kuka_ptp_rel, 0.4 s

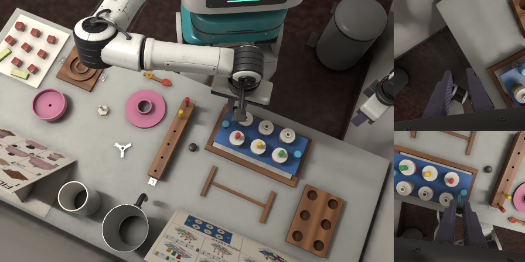R joints 114 21 -96 103 -67 89 -79, 389 -42 235, 0 -1 -100, -35 -94 1, 13. L joints 96 66 -89 114 95 -95 87, 409 310 163, 0 0 -100, 64 -77 0, 28. Torso joints 371. Base. Camera 728 -157 1185, -29 1 -96, 7 100 -1

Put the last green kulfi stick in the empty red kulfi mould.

R: PTP_REL {A1 -1.66, A2 -16.45, A3 -0.26, A4 -14.81, A5 -0.05, A6 -1.23, A7 1.36}
R: GRIP(0.0)
L: PTP_REL {A1 0.13, A2 -0.07, A3 0.08, A4 -0.05, A5 0.13, A6 -0.18, A7 0.04}
SET_torso({t1 -1.3})
